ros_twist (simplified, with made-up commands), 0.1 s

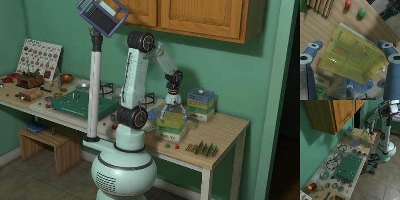R 285 -62 129, -1 0 -100, -12 99 0, 137, tips 0 -77 147, 66 38 146, -67 38 147. Base. Camera -1469 -986 1116, 78 48 -41, 52 -85 0

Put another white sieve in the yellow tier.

twist: {linear: {x: 0.020, y: 0.018, z: 0.144}, angular: {x: 0.04, y: 0.03, z: -0.17}}
gripper: {position: 0.137}
thumb: {thumb_x: 0.000, thumb_y: 0.000, thumb_z: 0.000}
index: {index_x: 0.000, index_y: 0.000, index_z: 0.000}
middle: {middle_x: 0.000, middle_y: 0.000, middle_z: 0.000}
cmd_vel: {linear: {x: 0.000, y: 0.000}, angular: {z: 0.00}}
